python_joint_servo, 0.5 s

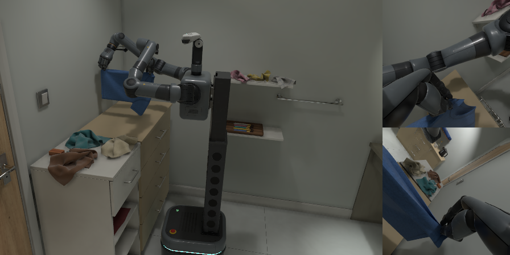R joints 78 51 -27 67 95 -91 -58, 694 -220 1297, 34 1 -94, 9 100 4, 0, tips 17 39 124, 24 54 125, 6 50 126, -13 47 121. L joints 88 19 -39 106 92 -86 9, 366 -194 1296, 0 -1 -100, 8 100 -1, 1, tips 16 -34 124, 24 -50 125, 6 -52 126, -13 -48 122. Torso joints 723. Base. Camera -65 1776 1735, 7 -92 -38, -99 -9 5
right.servo_j([1.356, 0.894, -0.470, 1.176, 1.661, -1.595, -1.009])
right.gripper.move(0.000)
right.move_thumb(0.017, 0.039, 0.124)
right.move_index(0.024, 0.054, 0.125)
right.move_middle(0.006, 0.050, 0.126)
right.move_ring(-0.013, 0.047, 0.121)
left.servo_j([1.533, 0.334, -0.675, 1.852, 1.611, -1.503, 0.161])
left.gripper.move(0.001)
left.move_thumb(0.016, -0.034, 0.124)
left.move_index(0.024, -0.050, 0.125)
left.move_middle(0.006, -0.052, 0.126)
left.move_ring(-0.013, -0.048, 0.122)
torso.move(0.723)
base.move(0.000, 0.000, 0.000)

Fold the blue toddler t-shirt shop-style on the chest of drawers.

right.servo_j([1.302, 0.850, -0.519, 1.277, 1.611, -1.501, -0.945])
right.move_thumb(0.019, 0.059, 0.116)
right.move_index(0.023, 0.041, 0.120)
right.move_middle(0.006, 0.042, 0.121)
right.move_ring(-0.013, 0.047, 0.120)
left.servo_j([1.353, 0.456, -0.650, 2.044, 1.594, -1.469, 0.139])
left.gripper.move(0.000)
left.move_thumb(0.023, -0.075, 0.102)
left.move_index(0.022, -0.026, 0.112)
left.move_middle(0.006, -0.039, 0.118)
left.move_ring(-0.013, -0.048, 0.121)
